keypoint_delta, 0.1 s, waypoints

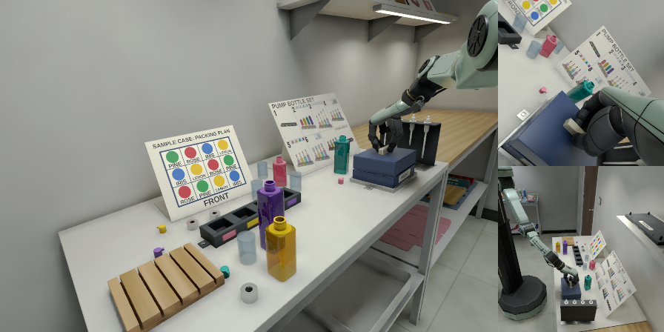R 436 263 851, 15 98 14, -67 0 74, 11, tips 20 40 148, 31 70 150, 8 70 150, -13 51 68. Base. Camera 378, -2 33 94, 100 7 0

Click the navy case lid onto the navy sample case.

R500503499492500506506500490t502520493i498492497m500491496r500499501 B500500500
